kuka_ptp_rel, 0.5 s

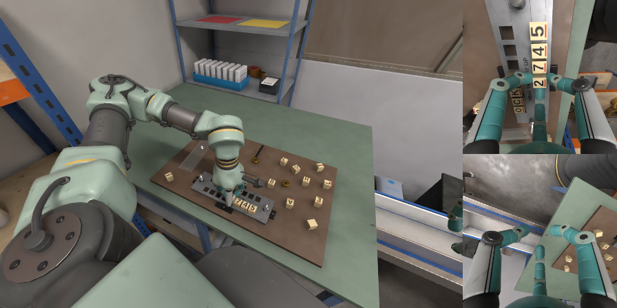R joints 107 43 -96 106 -114 113 112, 474 -213 1083, 0 0 -100, -5 100 0, 38, tips 0 -27 147, 23 14 147, -23 14 147. L joints 95 61 -105 137 -124 94 -94, 342 256 950, 0 -4 -100, -78 -62 2, 19, tips 0 19 147, 18 -10 147, -11 -6 146. Torso joints 398. Base. Head 38 43. Camera 91 51 1437, 57 45 -69, 62 -79 0

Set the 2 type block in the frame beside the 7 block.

R: GRIP(38.4)
L: PTP_REL {A1 -0.70, A2 -0.20, A3 -0.25, A4 0.00, A5 -0.68, A6 -0.47, A7 0.52}
L: GRIP(4.2)
L: SET_thumb({thumb_x 0.0, thumb_y 1.9, thumb_z 1.2})
L: SET_index({index_x 2.2, index_y -1.6, index_z 1.5})
L: SET_middle({middle_x -1.1, middle_y -0.1, middle_z 1.1})
